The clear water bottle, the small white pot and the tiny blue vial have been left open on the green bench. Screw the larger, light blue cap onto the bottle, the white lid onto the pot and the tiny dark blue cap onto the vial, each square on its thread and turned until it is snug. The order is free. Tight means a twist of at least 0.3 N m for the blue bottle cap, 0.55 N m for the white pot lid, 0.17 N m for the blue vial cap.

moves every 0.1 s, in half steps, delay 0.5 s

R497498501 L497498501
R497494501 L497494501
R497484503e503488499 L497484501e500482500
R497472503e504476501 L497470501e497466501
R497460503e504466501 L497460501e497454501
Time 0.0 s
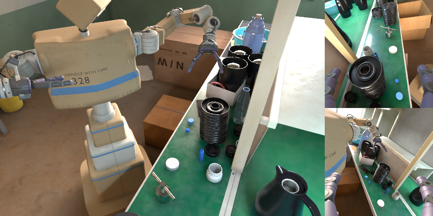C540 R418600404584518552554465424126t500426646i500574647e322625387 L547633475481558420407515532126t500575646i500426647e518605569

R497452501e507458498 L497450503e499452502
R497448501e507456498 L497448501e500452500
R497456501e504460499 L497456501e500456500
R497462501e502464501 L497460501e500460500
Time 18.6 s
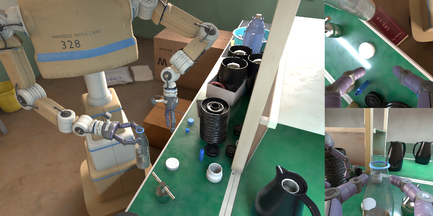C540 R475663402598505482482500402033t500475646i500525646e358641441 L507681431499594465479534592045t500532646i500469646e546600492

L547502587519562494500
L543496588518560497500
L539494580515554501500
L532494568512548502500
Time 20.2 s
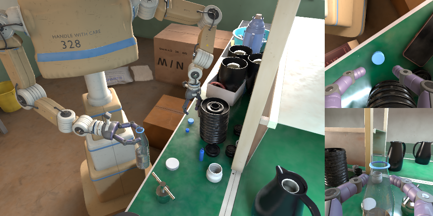C540 R475663402598505482482500402033t500475646i500525646e358641440 L536694476500600500583500556045t500532646i500469646e552588514

L496540499
L496538501500502500500
L497534501
L499526502
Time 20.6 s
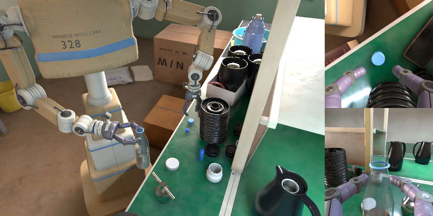C540 R475663402598505482482500402033t500475646i500525646e358641440 L536698476500600500583500556045t500532646i500469646e551591512

L497518501
L497512501
L498506499
hold
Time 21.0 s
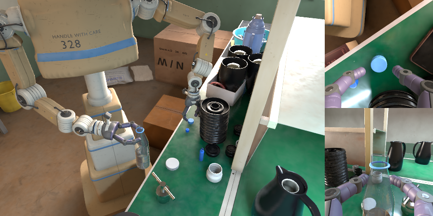C540 R475663402598505482482500402033t500475646i500525646e358641440 L536706475499600500583500555045t500532646i500469646e550595510

L497498501
hold
hold
Lt500495500i500504500
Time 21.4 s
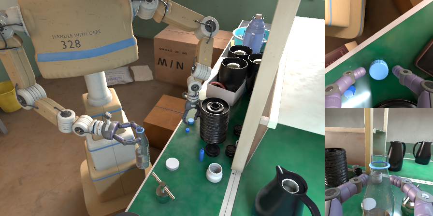C540 R475663402598505482482500402033t500475646i500525646e358641440 L536711475499600500584500555045t500532646i500469646e549598508

L497498503498498499500
Lt500495500i500504500
L497498503500498500500t500495500i500504500
Lt500495500i500504500
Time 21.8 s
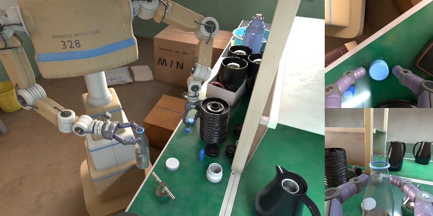C540 R475663402598505482482500402033t500475646i500525646e358641440 L536711475500600500584500555045t500531646i500469646e549598508

Lt500494500i500504501
L496498499t500494500i500504501
Lt500494500i500505500
Lt500495498i500507498
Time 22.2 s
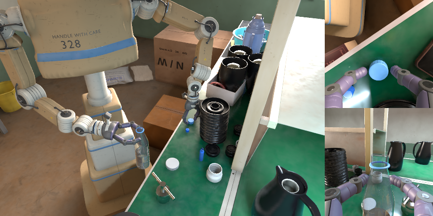C540 R475663402598505482482500402033t500475646i500525646e358641440 L536711476500600500583500556038t500527646i500473646e549598509

Lt500486494i500520492
R497496501 L497494501t500478490i500531485
L497486501t500477489i500534483
L497476501t500477490
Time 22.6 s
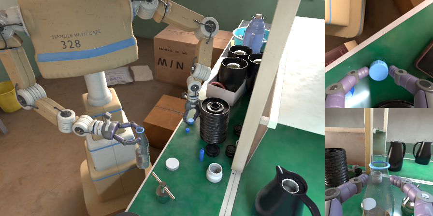C540 R475663402598505482482500402033t500475646i500525646e358641440 L536711476500600500583500556029t500523647i500477647e549598508

L496470499500498500500
L497466497500490500500i500534484
L494466494500480500500
L490470491500470500500e504488495
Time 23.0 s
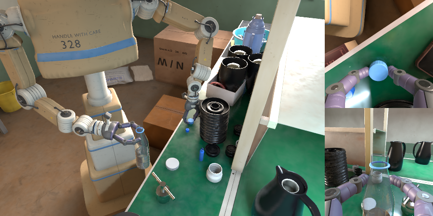C540 R475663402598505482482500402033t500475646i500525646e358641440 L536711476500600500583500556025t500521646i500478646e549598509

L487476487500460500500e502492486
L483480482500450500500e501500485
L478484476500446500500
L475480468500448500500
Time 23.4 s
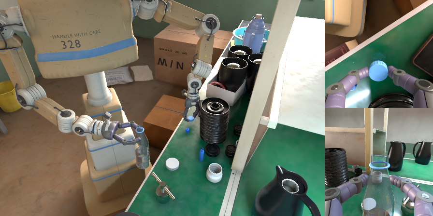C540 R475663403598505482482500402033t500475646i500525646e358641440 L536706475500600500581500558025t500520645i500478646e550595510

L468472458500452500500
L463458448500458500500
L458448442500466500500
L452438436500472500500
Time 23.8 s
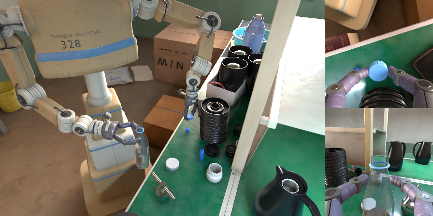C540 R475663402598505482482500402033t500475646i500525646e358641440 L533701472500600500561500579025t500520645i500478646e551593509

L449432433502476501500e488490420
L449430431502478501500e488468408
L450428429501478498500e484450400
L450426429501476498500e478442402
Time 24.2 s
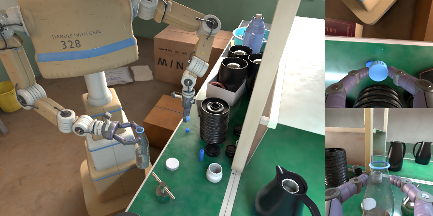C540 R475663402598505482482500402033t500475646i500525646e358641441 L526694462500600499528501596025t500520645i500478646e550595500

L449428431502476501500e471434408
L447428430502478501500e464426412
L449428431500478500500e455422418
L449428431500478500500e450416429
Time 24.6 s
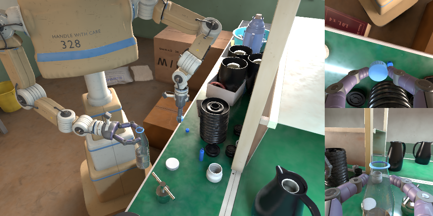C540 R475663402598505482482500402033t500475646i500525646e358641441 L518682449499600500513501599025t500520645i500478646e548592487

L449428431500478500500e440414434
L449430431500480500500e438426444
L449438437500480500500e441442455
L450448441499482502500e436456458
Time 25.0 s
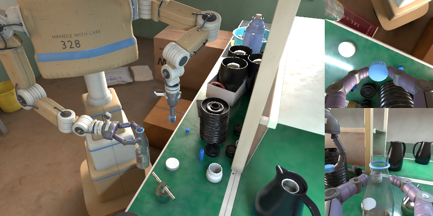C540 R475663402598505482482500402033t500475646i500525646e358641441 L507667434500600500496500600025t500520645i500478646e542578467

L450460448499486502500e440472464
L451476458498490499500e445488467
L452490467498494499500
L455500477
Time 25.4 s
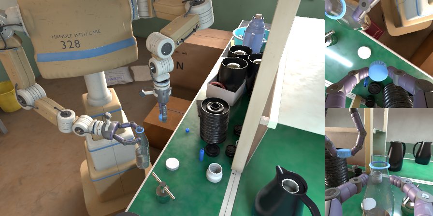C540 R475663402598505482482500402033t500475646i500525646e358641441 L497653419500600500480500598025t500520645i500478646e531561453

L461508483
L468510489
L475510492
L482506496
